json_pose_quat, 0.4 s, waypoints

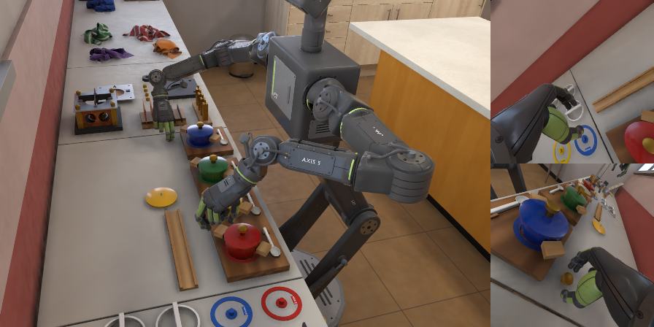R 385 -437 33, -1 1 -100, 2 100 1, 46, tips 15 17 124, 24 77 125, 6 78 125, -10 40 66, -22 39 60. L 385 336 229, -1 0 -100, -100 1 1, 42, tips 15 -18 124, 24 -75 125, 6 -76 125, -10 -40 66, -21 -39 60. Base. Camera 599 1097 936, -28 -78 -56, -95 31 4
{"right": {"position": [0.385, -0.437, 0.033], "rotation": [0.005, -0.010, -1.000, -0.004], "gripper": 0.046, "thumb": [0.015, 0.017, 0.124], "index": [0.024, 0.077, 0.125], "middle": [0.006, 0.078, 0.125], "ring": [-0.010, 0.040, 0.066], "little": [-0.022, 0.039, 0.060]}, "left": {"position": [0.385, 0.336, 0.229], "rotation": [0.001, 0.705, -0.709, -0.004], "gripper": 0.042, "thumb": [0.015, -0.018, 0.124], "index": [0.024, -0.075, 0.125], "middle": [0.006, -0.076, 0.125], "ring": [-0.010, -0.040, 0.066], "little": [-0.021, -0.039, 0.060]}, "base": [0.000, 0.000, 0.000]}

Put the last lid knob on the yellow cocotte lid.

{"right": {"position": [0.385, -0.437, 0.025], "rotation": [0.004, -0.010, -1.000, -0.003], "thumb": [0.015, 0.016, 0.124], "index": [0.023, 0.077, 0.125], "little": [-0.021, 0.039, 0.060]}, "left": {"index": [0.024, -0.076, 0.125], "little": [-0.021, -0.039, 0.059]}}
